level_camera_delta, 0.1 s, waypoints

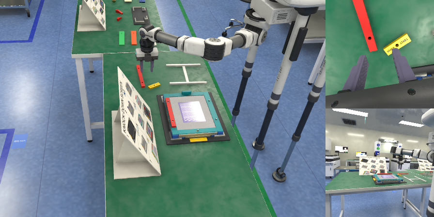R -39 1004 1477, 1 100 0, 98 -1 18, 42. Base. Camera 1905, 3 65 76, 100 -5 0

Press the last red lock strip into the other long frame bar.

R478507547500504501500 B500500500
